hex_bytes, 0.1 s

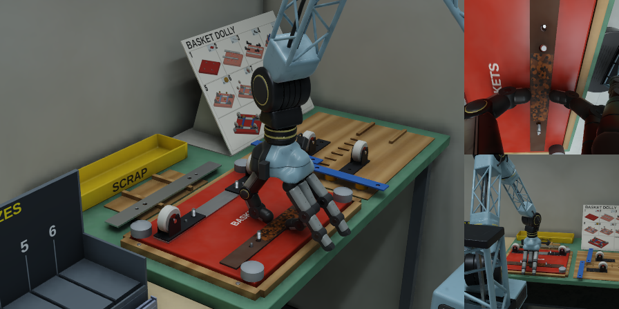R 99 669 1183, 3 100 -2, 83 -4 -56, 28, tips 0 -29 158, 30 119 161, 0 22 160, -30 117 164. Base. Camera 695, 0 40 91, 100 -1 0

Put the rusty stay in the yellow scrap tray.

800800800800800800E9C8008008008007BF82B8007F07FF8007F4808800800800
